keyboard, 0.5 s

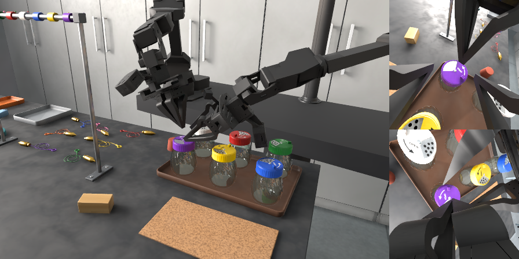R -28 236 599, 37 90 -22, 69 -43 -59, 0. L 0 253 589, -76 64 15, 19 0 98, 66. Camera 363, 1 39 92, 100 -2 0

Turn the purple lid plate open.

R> d6 f6 w2 i1 e1 L> a15 f24 w6
